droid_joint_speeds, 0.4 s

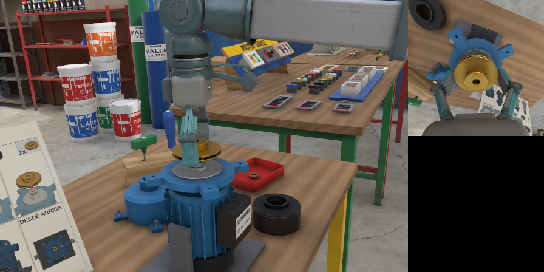R joints -12 96 167 167 1 -97 -7, 820 167 223, -1 1 -100, -33 95 1, 84. Torso joints 613. Base. Camera 490 680 451, 50 -81 -31, -86 -51 -5

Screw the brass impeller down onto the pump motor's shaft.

[-0.01, 0.00, 0.000, 0.000, -0.02, 0.01, 0.13, 0.24, 0.000, 0.000, 0.000, 0.000]
